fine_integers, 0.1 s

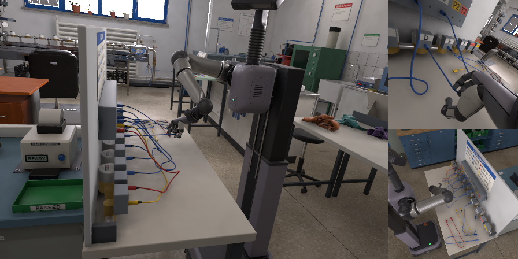R 400 30 921, 35 20 -91, 50 -87 0, 12, tips 14 22 91, 14 57 91, 5 36 62, -9 34 55. Base. Camera 643 1133 1352, -28 -90 -32, -96 26 10
40036,2966,92142,-28699,-7716,-6079,1190,1367,2182,9075,1430,5653,9145,540,3612,6192,-856,3407,5535,0,0,0

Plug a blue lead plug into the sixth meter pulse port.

40223,2872,91865,-28850,-7481,-5907,1098,1372,2172,9076,1430,5453,9045,540,3637,6179,-861,3403,5495,-5,-1,-1
